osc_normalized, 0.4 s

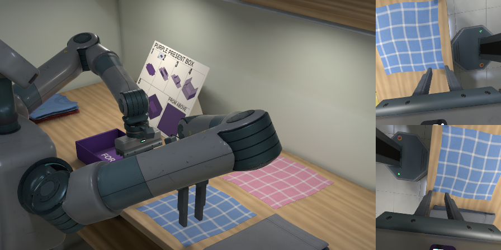R 427 -213 879, -3 8 -100, 100 -1 -3, 40. L 431 15 870, 0 -9 -100, -100 -1 0, 40. Base. Camera -381 -1306 1754, 54 73 -41, 79 -61 -3

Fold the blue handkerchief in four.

[-0.008, 0.026, -0.233, 0.000, 0.000, 0.000, 0.38, -0.004, -0.012, -0.193, 0.000, 0.000, 0.000, 0.37, 0.000, 0.000, 0.000]
